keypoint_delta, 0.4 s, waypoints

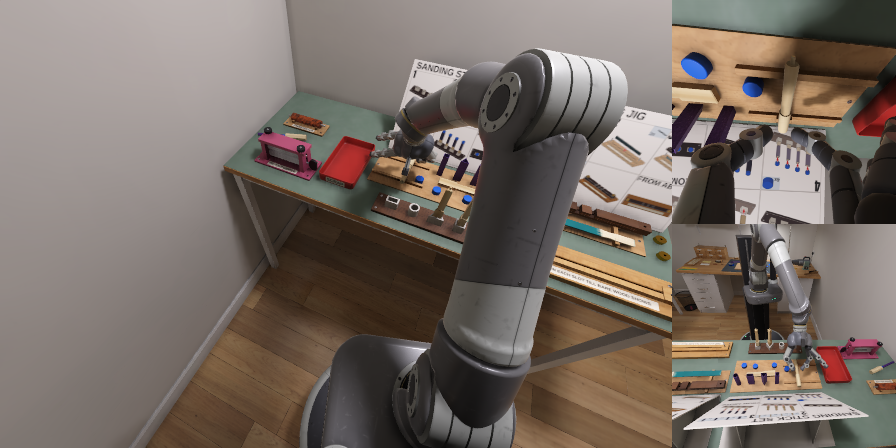R 254 642 728, 22 84 49, -92 1 40, 24, tips 0 -27 176, 30 125 156, 0 20 178, -30 124 158. Base. Camera 715, 0 82 58, 100 0 0

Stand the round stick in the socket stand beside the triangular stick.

R501513494491498510500494507t500503501i500498501m500502500r500501499 B500500500
